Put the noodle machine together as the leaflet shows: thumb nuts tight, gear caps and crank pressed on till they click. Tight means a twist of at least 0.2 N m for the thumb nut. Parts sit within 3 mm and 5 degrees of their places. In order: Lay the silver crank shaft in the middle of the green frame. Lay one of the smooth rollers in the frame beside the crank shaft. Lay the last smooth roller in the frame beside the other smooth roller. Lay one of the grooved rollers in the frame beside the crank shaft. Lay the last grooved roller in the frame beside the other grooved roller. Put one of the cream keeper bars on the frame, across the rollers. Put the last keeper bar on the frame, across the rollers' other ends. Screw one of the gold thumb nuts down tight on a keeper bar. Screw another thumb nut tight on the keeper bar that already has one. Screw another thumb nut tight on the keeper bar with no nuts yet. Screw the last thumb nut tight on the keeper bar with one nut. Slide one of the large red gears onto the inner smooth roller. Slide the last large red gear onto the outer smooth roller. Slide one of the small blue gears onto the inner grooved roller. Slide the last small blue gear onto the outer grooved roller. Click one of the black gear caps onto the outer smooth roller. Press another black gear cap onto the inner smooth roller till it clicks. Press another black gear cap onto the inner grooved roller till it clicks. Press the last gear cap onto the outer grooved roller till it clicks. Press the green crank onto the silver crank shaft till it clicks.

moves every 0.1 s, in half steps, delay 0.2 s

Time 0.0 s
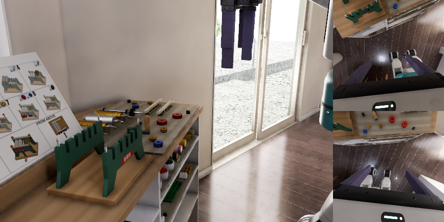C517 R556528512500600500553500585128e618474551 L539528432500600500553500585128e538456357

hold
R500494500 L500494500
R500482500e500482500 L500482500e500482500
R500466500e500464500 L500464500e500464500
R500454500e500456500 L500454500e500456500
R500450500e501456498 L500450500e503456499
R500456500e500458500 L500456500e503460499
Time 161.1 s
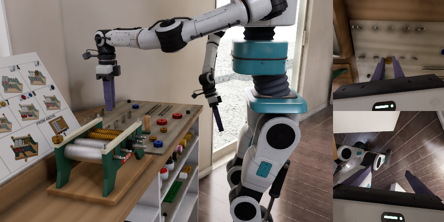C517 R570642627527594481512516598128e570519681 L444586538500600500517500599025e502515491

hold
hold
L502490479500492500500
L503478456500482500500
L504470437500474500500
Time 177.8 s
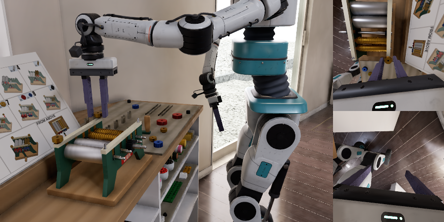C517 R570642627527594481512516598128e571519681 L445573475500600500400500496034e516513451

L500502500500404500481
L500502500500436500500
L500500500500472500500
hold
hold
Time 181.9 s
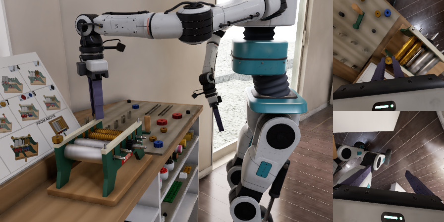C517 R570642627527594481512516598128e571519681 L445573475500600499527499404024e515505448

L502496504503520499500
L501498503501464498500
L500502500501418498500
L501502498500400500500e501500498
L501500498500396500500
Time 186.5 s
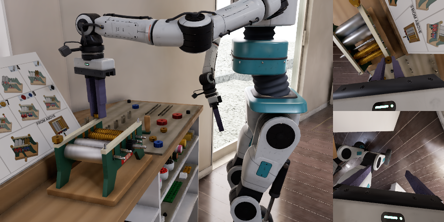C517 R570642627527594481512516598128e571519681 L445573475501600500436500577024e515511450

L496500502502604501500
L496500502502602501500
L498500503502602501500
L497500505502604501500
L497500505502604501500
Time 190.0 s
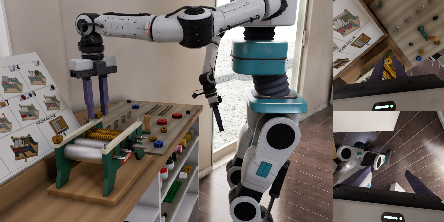C517 R570642627527594481512516598128e571519681 L445573475500600501569500573034e515508449

L500500500500396500500
L500500500500398500500
L500500500500398500500
L500500500500396500500
L502500501500396500500
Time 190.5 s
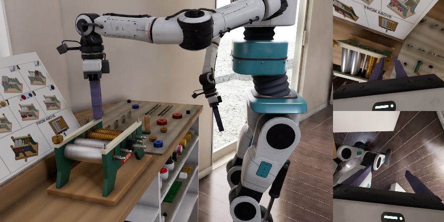C517 R570642627527594481512516598128e571519681 L445573475500600501478500597034e515510450

L500500500500398500500e499502502
L500500500498398499500
L500500500500396500500
L500502500500396500500
L500500500501396498500
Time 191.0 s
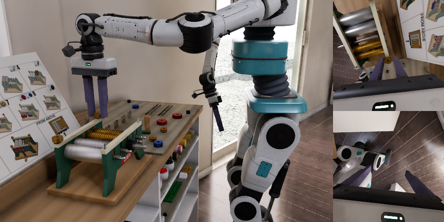C517 R570642627527594481512516598128e571519681 L445572475500600500406500535034e515511450

L500500500500398500500e499504502
L500500500500404500466
L500500500500436500500
L500500500500474500500
L502500501500494500500
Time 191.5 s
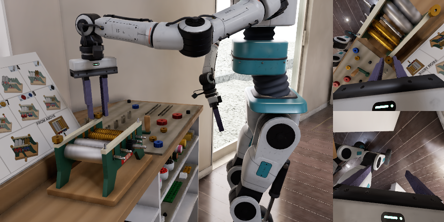C517 R570642627527594481512516598128e571519681 L445573475500600501418501442034e516514451

hold
hold
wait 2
L502500501500544500500
L502500501500590500500
L502500501500606500500
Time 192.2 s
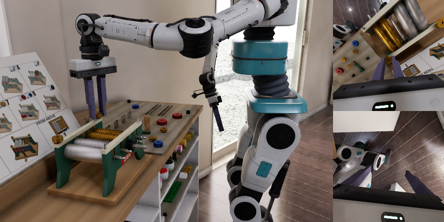C517 R570642627527594481512516598128e571519681 L445573475500600501426500433024e516514451

L500500500500606500500e499486494
L500500500500606500500
L500500500500606500500
L499500502500606500500
L499500502502606501500
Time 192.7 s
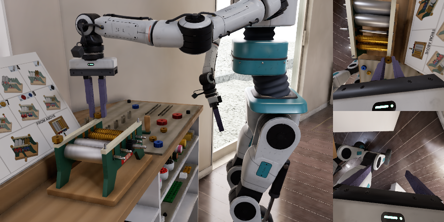C517 R570642627527594481512516598128e571519681 L445573475501600500405500530024e515511450

L497500501502606501500
L497500501502606501500e501488496
L496500502502606501500
L496500502502606501500
L496500502502606501500
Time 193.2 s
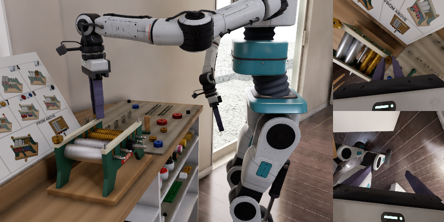C517 R570642627527594481512516598128e571519681 L445573475501600500465500594024e515510450

L497500505502606501500
L497500505502606501500
L497500505503608499500
L497500505503608499500e498488499
L498500506503606499500
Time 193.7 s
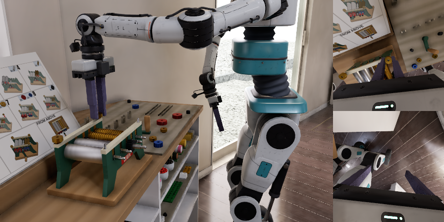C517 R570642626527594481512516598128e571519681 L445573474500600499569500572024e515508449

L498500506503606499500
L498500506503606499500
L500500507503606499500
L500500507503608499500
L500500507503608499500
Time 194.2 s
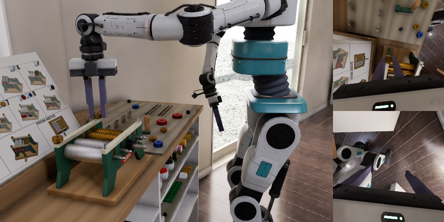C517 R570642627527594481512516598128e571519681 L445573474500600499599500490024e515507449

L500500507503600499500e498492499
L501500506503564499500
L499500504501526498500
L498500503500508500500
hold
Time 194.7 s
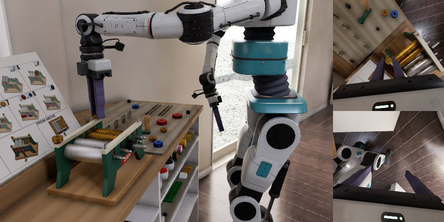C517 R570642627527594481512516598128e571519681 L445573475500600500558500419025e515505448

hold
L498500503502504501510
hold
hold
hold
hold
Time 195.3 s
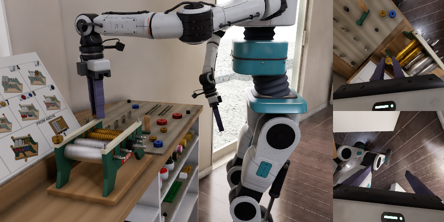C517 R570642627527594481512516598128e571519681 L445573475501600500556500417026e515505448

hold
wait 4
L501502498
hold
hold
hold
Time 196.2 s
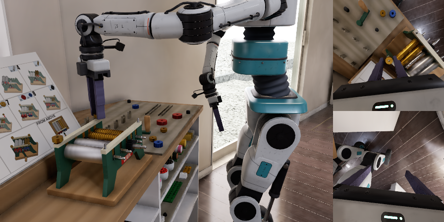C517 R570642627527594481512516598128e571519681 L445573475500600501555501416035e515505448

L500474500
L502450501500498500504
L503444502500486500500
L505452503500472500500
L509462508500466500500
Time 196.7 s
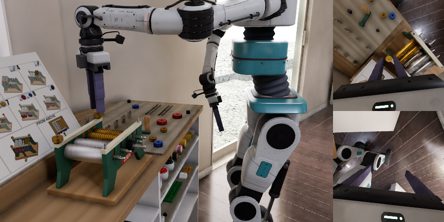C517 R570642627527594481512516598128e571519681 L445566475500600501556501417035e515504448

L515470513501464498500
L519478515501462498500
L520482516501462498500
L524488518501464498500
L525490520501464498500
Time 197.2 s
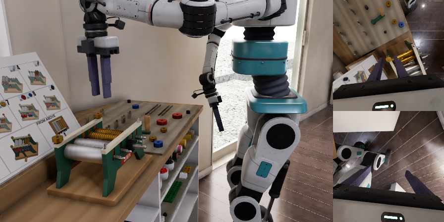C517 R570642627527594481512516598128e571519681 L449557478500600501581501441039e516501446

L526494522502464497500e504496493
L528496523502464497500
L528498523501464498500
L529502525501464498500
L529504525501464498500
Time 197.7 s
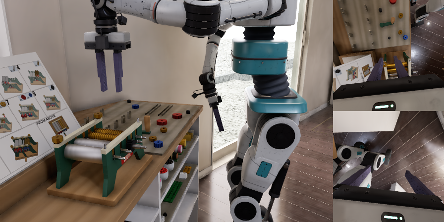C517 R570642627527594481512516598128e571519681 L456555484501600503596500472039e518501444

L529508525499464497500
L529510525499464497500
L530510527501464498500
L530512527501462498500
L529514525501462498500
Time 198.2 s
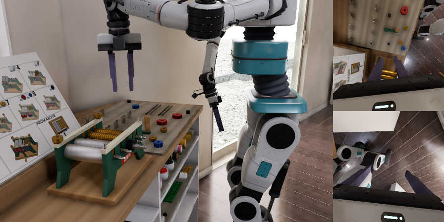C517 R570642627527594481512516598128e571519681 L465557492501600503599499510039e521503441

L529516525501464498500
L530518527499464497500
L528520526499464497500
L528522526499464497500
L528524526501464498500e503508499
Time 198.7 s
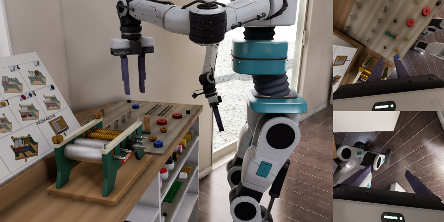C517 R570642627527594481512516598128e571519681 L472561498501600503591498541039e522506441

L528524526501464498500e503508499
L526526525498464499500e499512504
L526526525498464499500e497512508
L525528524499464497500
L525530524498464499500
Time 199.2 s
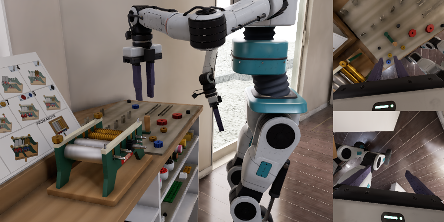C517 R570642627527594481512516598128e571519681 L480568505501600503571498570039e522509442

L524530526498464499500
L522530525500464500500
L520532523500462500500
L520534523498464499500
L519534522498464499500
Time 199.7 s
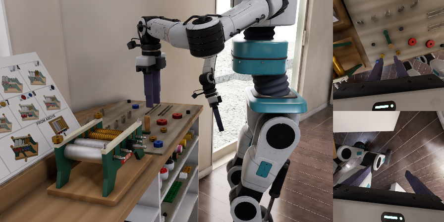C517 R570642627527594481512516598128e571519681 L487577513501600502539498592039e521515445

L517534521500464500500
L515534520499464502500
L514534522499464502500
L514534522500464500500
L511532519500464500500
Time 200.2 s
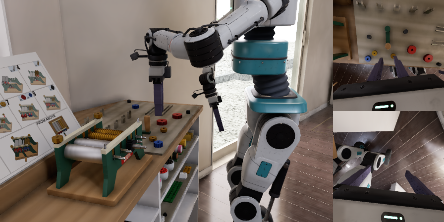C517 R570642627527594481512516598128e571519681 L492587519500600500505500600039e521521449

L507524514500472500500
L504516508500482500500
L504508505500490500500
L501504503500496500500
hold
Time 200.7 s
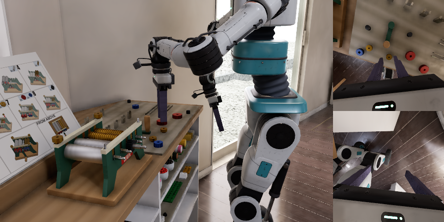C517 R570642627527594481512516598128e571519681 L494593522500600500483500599039e521526452

hold
hold
L502516501
L504532501e502506501
L506542502
L502542501
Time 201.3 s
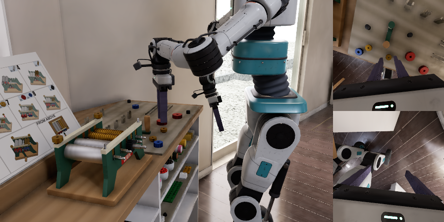C517 R570642627527594481512516598128e571519681 L494595522500600500482500598039e521527452

L502536501
L502526501
L500514500
L500504500
hold
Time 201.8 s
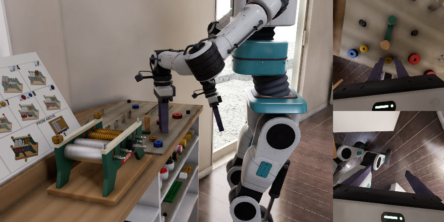C517 R570642627527594481512516598128e571519681 L495604523500600500482500598039e523530453

L500500500500500500461
hold
hold
hold
hold
hold
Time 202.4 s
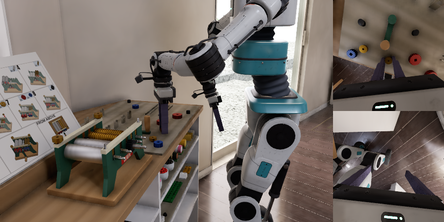C517 R570642627527594481512516598128e571519681 L495605523500600500482500598026e523530453

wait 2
L500474500
L499444497500496500500
L496424488500482500500
L492416476500470500500
L486416459498464499500
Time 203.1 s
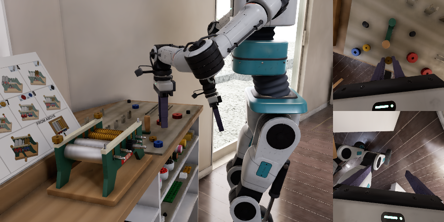C517 R570642627527594481512516598128e571519681 L495597522500600500479500598025e522528452

L481422446498462499500
L478430437500462500500e515452457
L474438427500464500500e521452454
L474446420501464498500
L472452416499462497500
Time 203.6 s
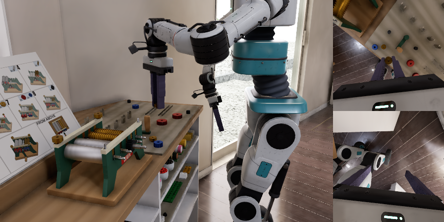C517 R570642627527594481512516598128e571519681 L489574506499600500444499583025e525515441

L470458412498462499500
L468464411499464502500
L468470408499464502500
L468476408500464500500
L469482407498464499500
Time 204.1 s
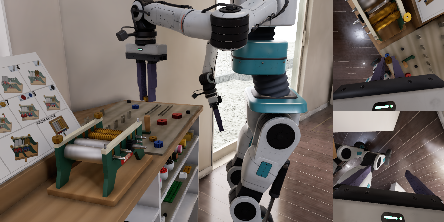C517 R570642627527594481512516598128e571519681 L482563484500600501421500561025e533508432

L469486407498462499500
L467492405499462502500
L468498404499464502500
L468502404497464501500
L467506405497462501500
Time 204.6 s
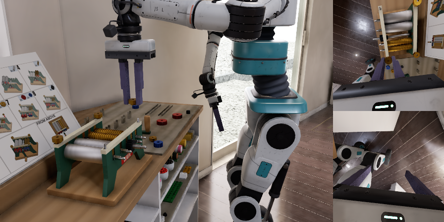C517 R570642627527594481512516598128e571519681 L473559458500600501404500529025e539503427

L469510407499464502500
L471514408499464502500
L471518408497464501500
L472520413497464501500e477500513
L478518432497472501500
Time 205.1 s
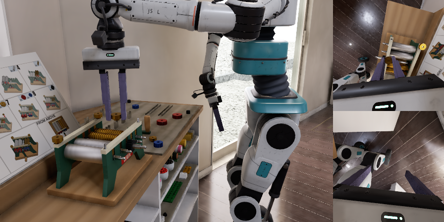C517 R570642627527594481512516598128e571519681 L464562432501600501400501493025e539503427

L485512454497482501500
L492508476497490501500
L495502489
L498500496499498502500
hold
